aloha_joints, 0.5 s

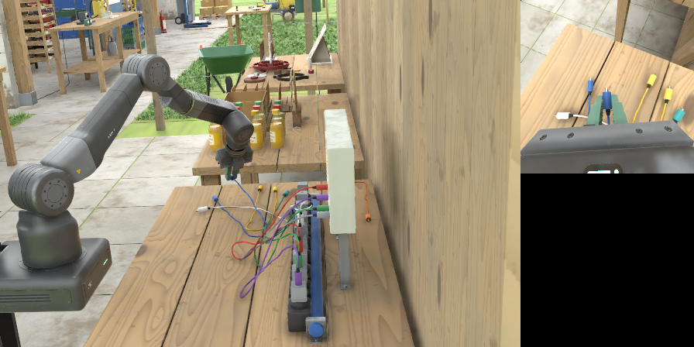R joints -55 66 47 34 56 -82, 442 622 98, -23 47 -85, 88 48 3, 15. Torso joints 503. Base. Camera 742 -1509 794, -9 95 -31, 100 7 -7
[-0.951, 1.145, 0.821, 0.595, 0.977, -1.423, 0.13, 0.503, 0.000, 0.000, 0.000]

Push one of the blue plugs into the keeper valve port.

[-0.915, 1.016, 0.991, 0.146, 0.955, -1.477, 0.00, 0.503, 0.000, 0.000, 0.000]
